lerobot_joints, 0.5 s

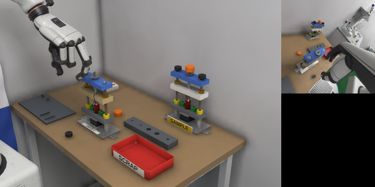R joints -35 2 119 -62 89 94, 471 126 237, -1 1 -100, 33 -94 -1, 59, tips 22 26 176, 33 106 178, 8 107 177, -14 57 94, -30 55 85. Torso joints 531. Base. Camera -166 -754 651, 67 61 -42, 66 -75 -1
{"j1.pos": -34.7, "j2.pos": 1.8, "j3.pos": 118.5, "j4.pos": -62.4, "j5.pos": 88.7, "j6.pos": 93.7, "grip.pos": 43, "thumb_x.pos": 21.8, "thumb_y.pos": 26.3, "thumb_z.pos": 176.4, "index_x.pos": 33.3, "index_y.pos": 106.1, "index_z.pos": 177.8, "middle_x.pos": 8.5, "middle_y.pos": 106.5, "middle_z.pos": 177.5, "ring_x.pos": -14.1, "ring_y.pos": 57.0, "ring_z.pos": 94.0, "little_x.pos": -30.1, "little_y.pos": 55.1, "little_z.pos": 84.5, "t1.pos": 530.8, "forward.pos": 0.0, "left.pos": 0.0, "turn_left.pos": 0.0}

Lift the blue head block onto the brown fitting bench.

{"j1.pos": -21.6, "j2.pos": -10.2, "j3.pos": 125.4, "j4.pos": -50.4, "j5.pos": 49.9, "j6.pos": 53.2, "grip.pos": 43, "thumb_x.pos": 21.6, "thumb_y.pos": 25.7, "thumb_z.pos": 176.4, "index_x.pos": 33.3, "index_y.pos": 106.2, "index_z.pos": 177.8, "middle_x.pos": 8.4, "middle_y.pos": 106.6, "middle_z.pos": 177.5, "ring_x.pos": -14.2, "ring_y.pos": 57.1, "ring_z.pos": 93.9, "little_x.pos": -29.9, "little_y.pos": 55.3, "little_z.pos": 84.3, "t1.pos": 530.7, "forward.pos": -0.1, "left.pos": 0.0, "turn_left.pos": 0.0}
